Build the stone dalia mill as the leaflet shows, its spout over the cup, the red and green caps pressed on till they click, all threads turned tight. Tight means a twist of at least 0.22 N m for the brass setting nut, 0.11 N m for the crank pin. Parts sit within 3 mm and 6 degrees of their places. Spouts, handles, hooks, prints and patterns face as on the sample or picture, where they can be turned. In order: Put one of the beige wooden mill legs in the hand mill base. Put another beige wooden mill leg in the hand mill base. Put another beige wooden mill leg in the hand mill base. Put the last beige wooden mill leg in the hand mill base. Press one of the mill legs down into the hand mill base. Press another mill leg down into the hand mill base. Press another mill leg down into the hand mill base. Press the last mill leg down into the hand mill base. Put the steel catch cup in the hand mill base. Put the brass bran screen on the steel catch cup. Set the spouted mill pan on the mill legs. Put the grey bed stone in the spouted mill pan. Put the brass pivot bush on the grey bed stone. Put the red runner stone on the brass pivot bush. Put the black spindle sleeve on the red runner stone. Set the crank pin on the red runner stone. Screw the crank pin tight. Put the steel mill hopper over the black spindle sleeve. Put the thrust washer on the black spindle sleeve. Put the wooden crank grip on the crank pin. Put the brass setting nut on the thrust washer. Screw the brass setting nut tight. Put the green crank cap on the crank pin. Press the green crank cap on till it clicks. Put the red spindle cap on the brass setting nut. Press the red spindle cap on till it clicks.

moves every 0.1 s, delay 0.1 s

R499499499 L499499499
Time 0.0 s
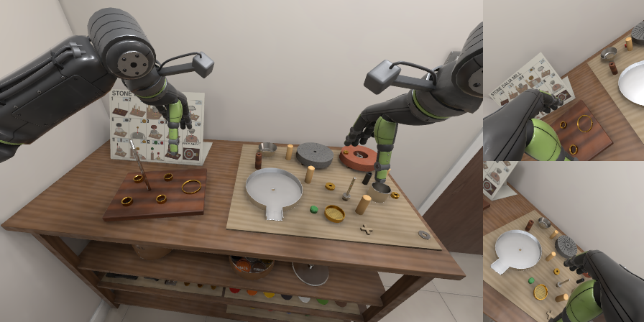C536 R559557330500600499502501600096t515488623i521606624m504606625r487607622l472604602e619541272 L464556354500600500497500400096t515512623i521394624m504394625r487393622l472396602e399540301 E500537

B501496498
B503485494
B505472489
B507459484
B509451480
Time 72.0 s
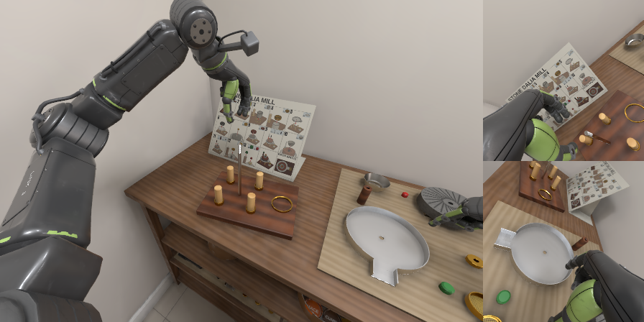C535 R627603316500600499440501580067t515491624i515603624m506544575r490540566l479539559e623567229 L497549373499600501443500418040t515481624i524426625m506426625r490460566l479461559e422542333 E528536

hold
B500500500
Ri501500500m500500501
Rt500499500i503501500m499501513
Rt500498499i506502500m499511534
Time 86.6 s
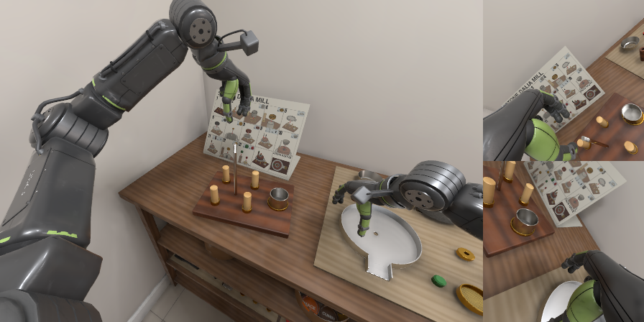C535 R571605333500600499487501599089t515495624i524599625m506599625r490540566l479539559e616562245 L497549373500600501443500418040t515481624i524426625m506426625r490460566l479461559e422542332 E528536

R542503469
R542503469
R542503469500500501500
R542503469
R543503469
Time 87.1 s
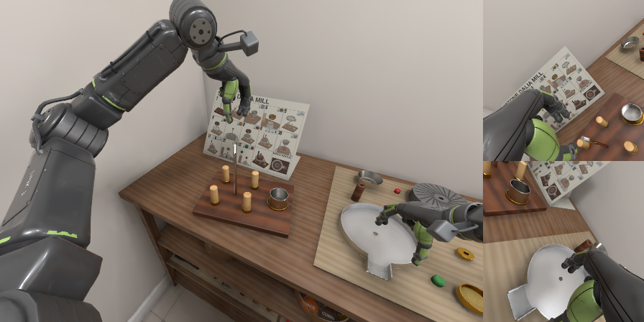C535 R594607317500600499487501599089t515495624i524599625m506599625r490540566l479539560e625564222 L497549373499600501443500418040t515481624i524426625m506426625r490460566l479461559e422542332 E528536

R542502469e504495462
R542503469
R542503469
R539505471
R532511476
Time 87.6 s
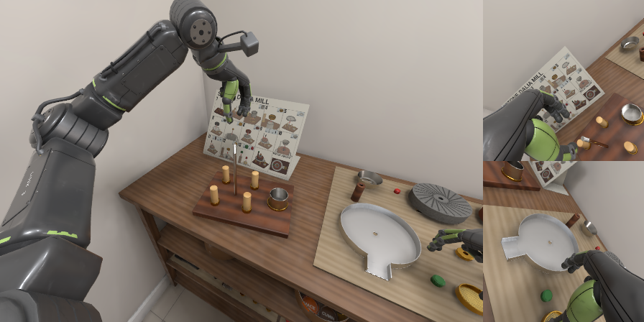C535 R618610299499600500487500599089t515495624i524599625m506599625r490540566l479539560e626562198 L497549373499600501443500418040t515481624i524426625m506426625r490460566l479461559e422542333 E528536

R523517483
R511517491
R503514497
R499507499
hold
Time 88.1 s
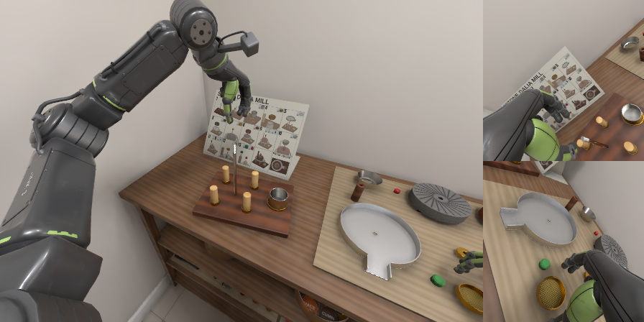C535 R627617292499600499487501599089t515495624i524599625m506599625r490540566l479539560e625564194 L497549373499600501443500418040t515481624i524426625m506426625r490460566l479461559e422542333 E528536

R499499499
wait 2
R499499500
R498499501
R498499501
R498499501
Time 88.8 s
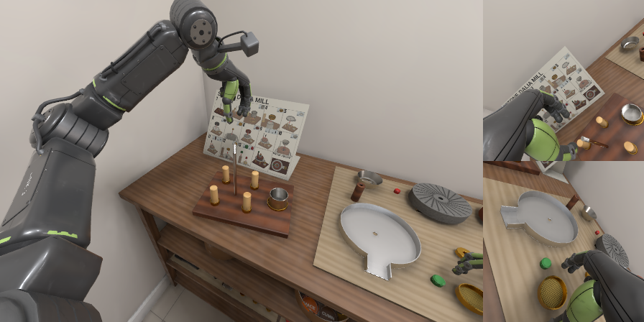C535 R626618293499600499487501599089t515495624i524599625m506599625r490540566l479539560e625564195 L497549373499600501443500418040t515481624i524426625m506426625r490460566l479461559e422542333 E528536

hold
hold
hold
R500505499t500511500i500490500m500491500
R500511499501500501500t500513500i500487500m500488500
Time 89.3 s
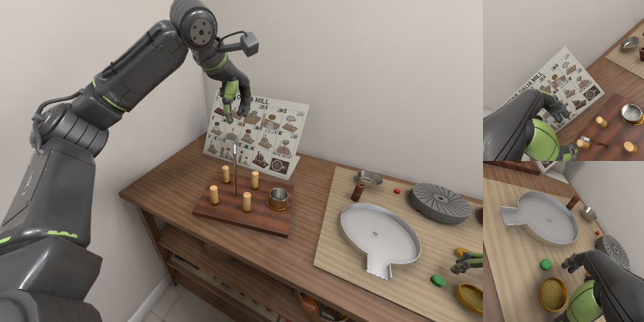C535 R626618293499600499487501599089t515495624i524599625m506599625r490540566l479539560e625564195 L497549373499600501443500418040t515481624i524426625m506426625r490460566l479461559e422542333 E528536

R499513499t500512500i500488500m500488500
R499511500t500510500i500490500m500488500
R500507500t500509500i500495500m500496499r500500499l500500499
R500503499t500504500i500496500m500496500r500499500l500499500
R499500499t501509499i499496500m500496499r500500499l500500499
